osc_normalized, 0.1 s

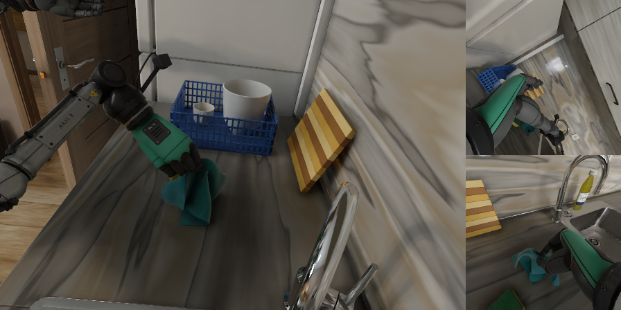R 536 -381 113, 53 -1 -85, -1 -100 0, 0, tips 17 39 123, 16 54 124, 6 45 63, -10 43 56, -22 42 51. L 510 67 367, -6 -98 17, -99 8 8, 96, tips 15 12 123, 21 -106 124, 4 -106 125, -13 -107 122, -28 -104 102. Camera 232 -758 462, 62 56 -55, 72 -69 11

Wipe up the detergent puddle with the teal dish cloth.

[-0.125, 0.087, -0.012, 0.000, 0.011, 0.048, 1.00, 0.000, 0.000, 0.000, 0.000, 0.000, 0.000, 0.000, 0.000, 0.000, 0.000, 0.000, 0.000, 0.000, 0.000, 0.000, 0.000, 0.000, 0.000, 0.000, 0.000, 0.000, -1.00, 0.000, 0.000, 0.000, 0.000, 0.000, 0.000, 0.000, 0.000, 0.000, 0.000, 0.000, 0.000, 0.000, 0.000, 0.000]
